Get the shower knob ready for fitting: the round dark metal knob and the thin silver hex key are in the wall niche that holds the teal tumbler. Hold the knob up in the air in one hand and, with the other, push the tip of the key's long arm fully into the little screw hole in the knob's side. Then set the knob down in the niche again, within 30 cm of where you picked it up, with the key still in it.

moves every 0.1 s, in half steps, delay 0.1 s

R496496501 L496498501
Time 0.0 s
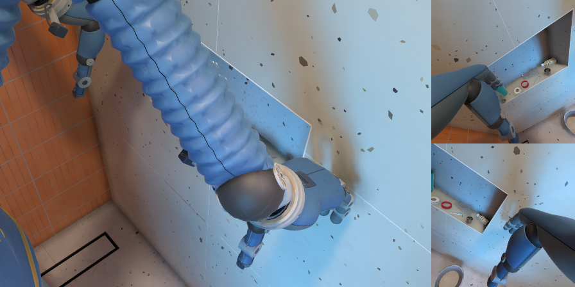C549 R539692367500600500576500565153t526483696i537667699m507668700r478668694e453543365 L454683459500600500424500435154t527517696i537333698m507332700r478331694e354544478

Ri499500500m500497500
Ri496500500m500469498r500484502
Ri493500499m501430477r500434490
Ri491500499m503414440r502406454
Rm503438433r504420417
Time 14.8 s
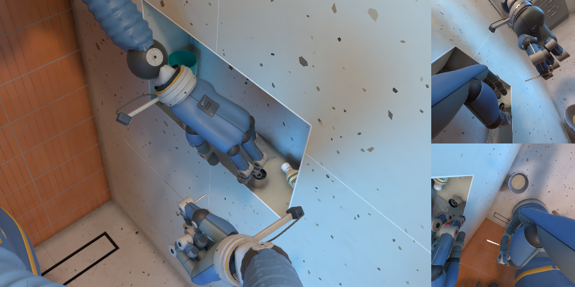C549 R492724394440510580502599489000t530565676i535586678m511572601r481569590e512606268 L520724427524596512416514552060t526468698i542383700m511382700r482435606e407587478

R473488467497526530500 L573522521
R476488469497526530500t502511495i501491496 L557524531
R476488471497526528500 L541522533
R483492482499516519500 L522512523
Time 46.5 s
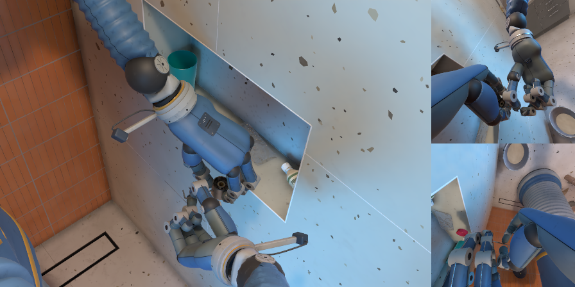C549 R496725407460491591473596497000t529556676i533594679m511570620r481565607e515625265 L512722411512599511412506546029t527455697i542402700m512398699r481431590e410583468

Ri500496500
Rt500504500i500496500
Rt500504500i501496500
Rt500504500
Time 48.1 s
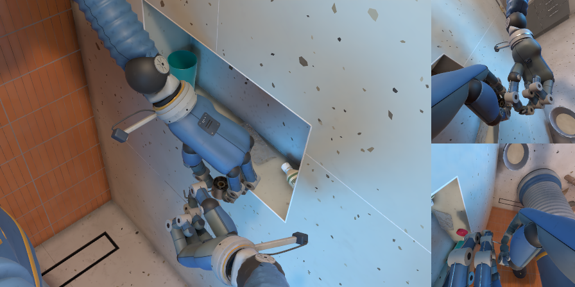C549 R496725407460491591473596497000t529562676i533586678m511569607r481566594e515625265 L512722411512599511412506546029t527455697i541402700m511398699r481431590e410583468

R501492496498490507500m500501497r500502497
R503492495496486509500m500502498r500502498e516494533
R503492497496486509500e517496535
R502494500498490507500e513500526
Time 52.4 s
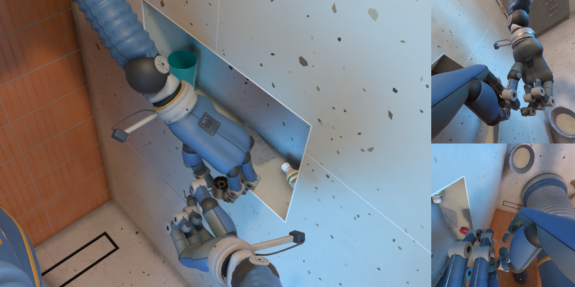C549 R496724407460491591481598501007t529551676i532599679m511570619r481565606e514626262 L513722411512599511412506546029t526455697i541402700m511398699r481431590e410583468

hold
Rt500503500i500495500
Ri500495500
Rt499502500i500495500
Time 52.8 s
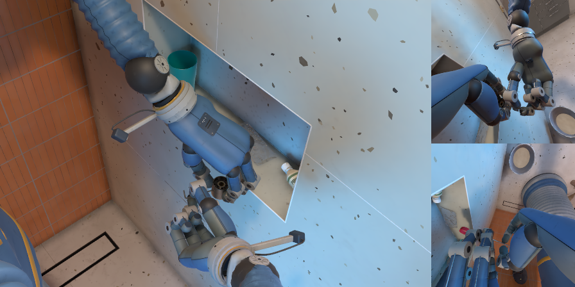C549 R496724407460491591481598501000t530556676i533594679m511570619r481565606e514626262 L512722411512599511412506546029t526455697i541402700m511398699r481431590e410583468

Rt500503500i501495500
Rt500503501i501495500
Rt500504501i500495500
Rt500504500i500497500
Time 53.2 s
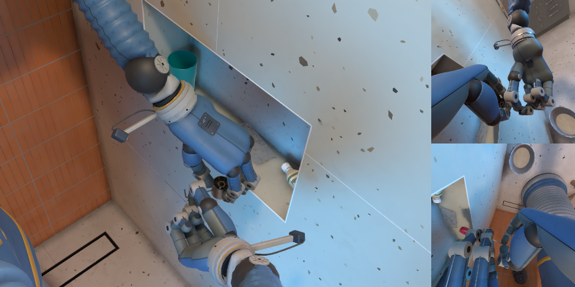C549 R496724407460491591481598501000t530559676i534588679m511570619r481565606e514626262 L512722411512599511412506546029t526455697i541402700m511398699r481431590e410583468

Rt500500499i500499499
Rt501502498i501496497m500500498r500500498
Rt501505497i501494496m500499495r500500495
Rt501506497i501494497
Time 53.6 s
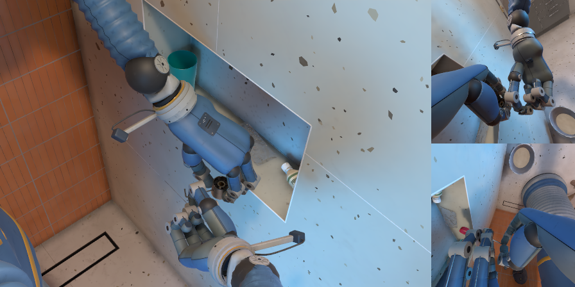C549 R496724407460491591481598501000t529560676i533586679m511570619r481565606e514626262 L512722411512599511412506546029t526455697i541402700m511398699r481431590e410583468

Rm500500495r500500495
Rm500500495r500500495
Rm500500495
Rm500500495r500501496
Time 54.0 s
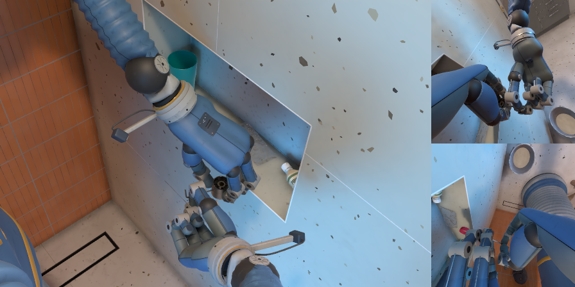C549 R496724407460491591481598501000t530561675i534585678m511569612r481565599e514626262 L512722411512599511412506546029t526455697i541402700m511398699r481431590e410583468

Rm500500495r500501496
hold
Rm500500495r500501496
R498496499496498499500
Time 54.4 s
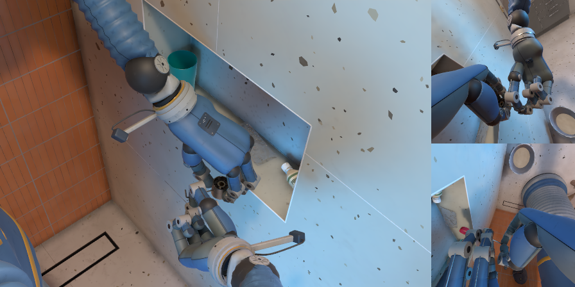C549 R496724407460491591481598501000t530561675i534585678m511569606r481566594e514626262 L512722411512599511412506546029t526455697i541402700m511398699r481431590e410583468

R501494498494494500500m500501497r500502497
R502494500494494500500m500502498r500502498
R502496500496494499500 Lt503475493i499512496
R500498502497498497500
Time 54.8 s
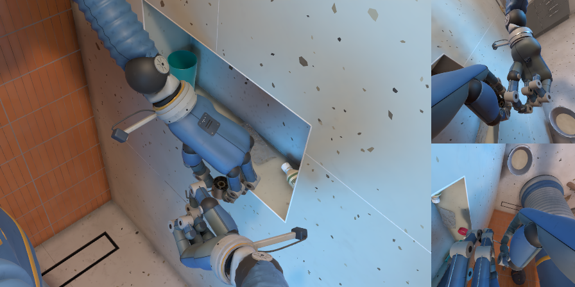C549 R496724407457494590481598497000t530561675i534585678m511570602r481568591e514623264 L512722411512599511412506546029t526455697i541402700m511398699r481431590e410583468

R500498500500500494500
R498496500501502496500
hold
R498496500
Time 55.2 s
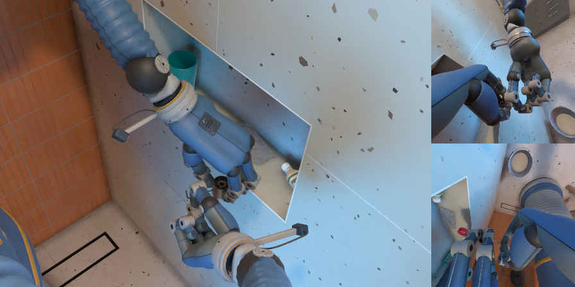C549 R496725407457495590483599497000t529561675i534585678m511571602r481568590e515623265 L513722411512599511412506546029t526455697i542402699m511398699r481431590e410583468

hold
hold
R500498502t501503499i501497499
R502498501t500499500i500499500
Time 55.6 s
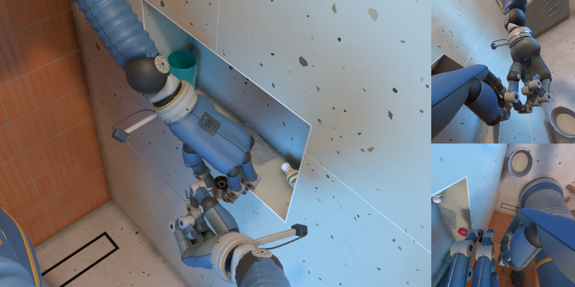C549 R496725407457495590483598497000t529561675i534585678m511571602r481568590e515623265 L513722411512599511412506546029t526455697i542402699m511398699r481431590e410583468

R505496503t500498500i500501500
R505496503t500497500i499503500
R503496503t500497500i499504500
R500498502t500492500i498510500m500500503r500498504
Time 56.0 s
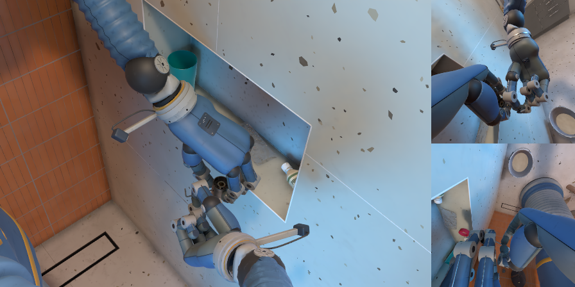C549 R498725408457495590483598497000t529559675i533586678m511571602r481568590e515623266 L512722411512599511412506546029t526455697i542402699m511398699r481431590e410583468

R500498502i499511500m500496507r500498508
R498500500m500497512r500499510
Rt501499501m500499512r500499509
Rm500502509r500498508
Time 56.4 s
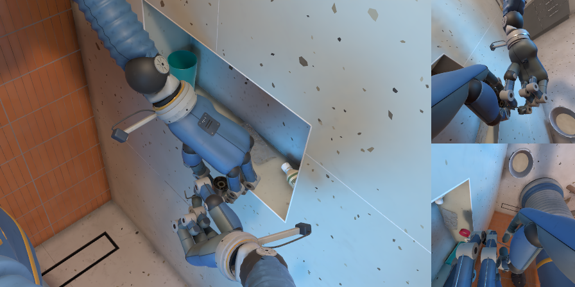C549 R498725408457495590483598497005t529552675i532598678m511568609r481566598e515623266 L512722411512599511412506546029t526455697i542402699m511398699r481431590e410583468

Rm500502506
Rr500499503 Lt504475493
hold
Rr500500501
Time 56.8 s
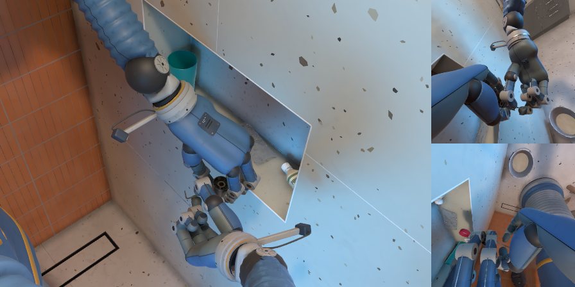C549 R498725408457495590483598497007t530552676i532599679m511570619r481564605e515623266 L512722411512599511412506546029t527455697i542402699m511398699r481431590e410583468

hold
hold
R503496487
R511496470
R518498454
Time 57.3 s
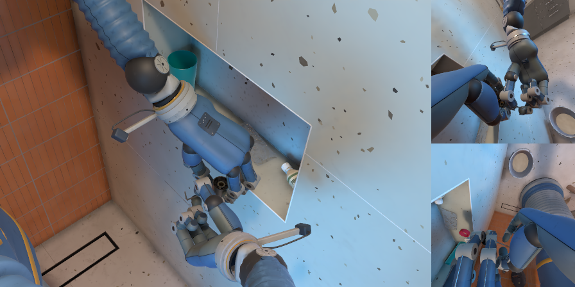C549 R498725408457496590483598497007t530552676i532599679m511570619r481564606e515623266 L512722411512599511412506546029t527455697i542402699m511398699r481431590e410583468

R519496450
R516498449e480516460 L507504511500500498500
R514496449e477516458 L526514529501500498500
R509498446e471522451 L542522543501500496500
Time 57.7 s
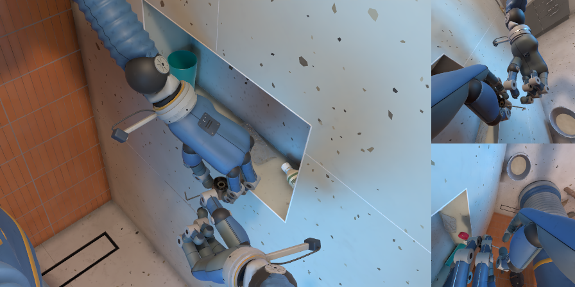C549 R502726399457496590483599496007t530552676i532599679m511570619r481564606e511623259 L513722411512599511412506546029t528455697i542402699m511399699r481431590e410583468

R505500445e470522454 L547526548501500496500
R499498445e468524452 L544524545500500494500
R495496448e469526456 L542522543502500493500
R494496450e472514464 L539520542502500493500
